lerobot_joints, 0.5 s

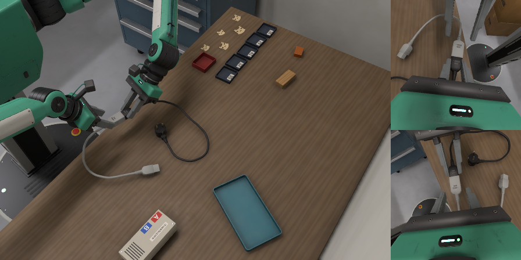R joints 112 15 -110 118 -95 36 30, 445 128 114, 12 56 -82, 98 -20 0, 50. L joints 105 67 -116 118 135 -54 108, 461 201 91, -15 -72 -68, -98 20 0, 25. Torso joints 520. Camera 1114 -191 1011, -40 42 -82, 76 65 -4
{"right_j1.pos": 111.7, "right_j2.pos": 15.3, "right_j3.pos": -110.1, "right_j4.pos": 117.9, "right_j5.pos": -95.3, "right_j6.pos": 35.9, "right_j7.pos": 29.9, "right_grip.pos": 45, "left_j1.pos": 105.4, "left_j2.pos": 66.8, "left_j3.pos": -115.6, "left_j4.pos": 117.9, "left_j5.pos": 135.4, "left_j6.pos": -53.7, "left_j7.pos": 107.8, "left_grip.pos": 22, "t1.pos": 520.3}

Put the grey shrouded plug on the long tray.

{"right_j1.pos": 116.3, "right_j2.pos": 22.1, "right_j3.pos": -107.1, "right_j4.pos": 122.0, "right_j5.pos": -86.3, "right_j6.pos": 38.8, "right_j7.pos": 23.6, "right_grip.pos": 45, "left_j1.pos": 105.9, "left_j2.pos": 68.5, "left_j3.pos": -115.2, "left_j4.pos": 113.4, "left_j5.pos": 134.4, "left_j6.pos": -52.7, "left_j7.pos": 111.8, "left_grip.pos": 0, "t1.pos": 519.6}
